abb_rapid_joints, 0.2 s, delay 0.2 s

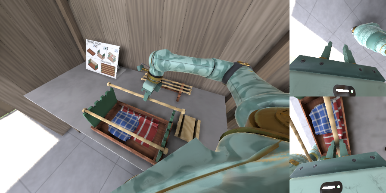R joints 72 57 -69 120 115 -100 55, 414 -204 224, 7 25 -97, 58 -80 -17, 13. L joints 111 96 -104 112 127 -114 28, 330 506 254, 0 1 -100, -42 -91 0, 36. Torso joints 396. Base. Head -28 48. Camera 117 -37 611, 59 -31 -74, -47 -88 0
T_ROB_R: MoveAbsJ [72.0,57.1,-68.8,119.6,115.1,-99.8,55.3], vmax, fine, tool0;
T_ROB_R: g_MoveTo 12.8;
T_ROB_L: MoveAbsJ [111.3,96.0,-104.1,111.7,126.8,-114.3,28.5], vmax, fine, tool0;
T_ROB_L: g_MoveTo 35.9;
Set_torso [396.4];
Set_base [0.0,0.0,0.0];
Set_head [-27.9,47.9];

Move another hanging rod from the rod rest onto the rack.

T_ROB_R: MoveAbsJ [72.9,46.6,-73.7,127.8,110.4,-97.8,73.0], vmax, fine, tool0;
T_ROB_R: g_MoveTo 0.0;
T_ROB_L: MoveAbsJ [111.3,96.1,-104.1,111.7,126.8,-114.3,28.4], vmax, fine, tool0;
